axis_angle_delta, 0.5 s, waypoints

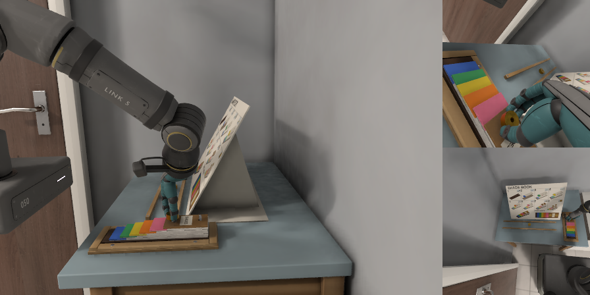R 450 -14 837, 0 -1 -100, -27 96 -1, 18, tips 12 23 104, 21 53 106, 6 55 105. Base. Camera 533 -649 1101, 3 98 -20, 100 -4 -3

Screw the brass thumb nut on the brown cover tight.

position: 0.1 -0.1 0.0; rotation: 0.01 -0.01 -1.00 74.9; gripper: 0.4; thumb: 0.3 1.6 -0.4; index: -0.2 -0.9 -0.3; middle: 0.0 -0.7 -0.2
base: 0.0 0.0 0.0
